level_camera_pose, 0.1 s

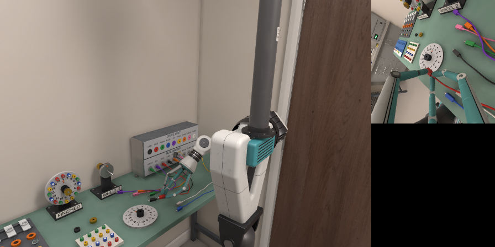R -77 637 967, -60 67 -44, 54 74 40, 12, tips 0 -22 199, 5 0 197, -9 2 201. Base. Camera 716, 1 29 96, 100 -2 0
R481659492440567456554574540012t500500500i500500500m500500500 B500500500

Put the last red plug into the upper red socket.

R482647499430567473562575524016t500500499i480499492m514497495
